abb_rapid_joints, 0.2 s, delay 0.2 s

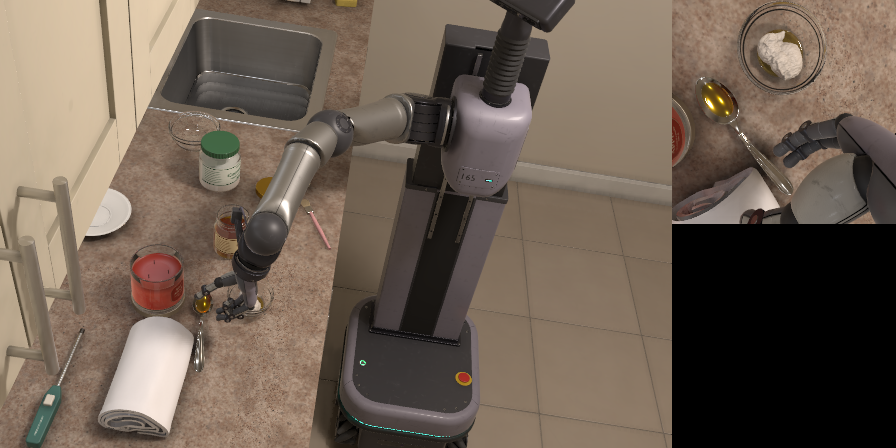R joints 117 41 39 42 -68 -78 -112, 576 -487 96, 21 -78 -59, -13 58 -81, 49, tips 13 9 105, 20 70 105, 5 71 105, -9 34 56. Torso joints 744. Camera 1494 -300 1193, -73 1 -68, -10 99 12
MoveAbsJ [116.8,41.0,39.4,41.9,-68.3,-77.9,-111.6], vmax, fine, tool0;
g_MoveTo 49.2;
Set_thumb [12.7,8.7,104.6];
Set_index [19.8,70.3,105.4];
Set_middle [5.1,70.7,105.3];
Set_ring [-8.5,33.8,55.9];
Set_torso [743.9];

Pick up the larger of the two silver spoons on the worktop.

MoveAbsJ [113.4,40.5,39.6,39.0,-67.1,-76.6,-114.4], vmax, fine, tool0;
g_MoveTo 49.7;
Set_thumb [12.8,8.4,104.6];
Set_index [19.8,70.5,105.4];
Set_middle [5.1,70.8,105.4];
Set_ring [-8.5,33.8,56.1];
